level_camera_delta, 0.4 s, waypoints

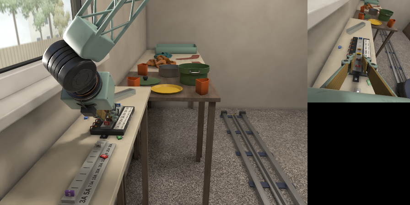R -159 322 807, 7 64 76, 100 0 -8, 28. Camera 376, 0 33 95, 100 1 0

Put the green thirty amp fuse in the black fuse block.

R506480494488470500496
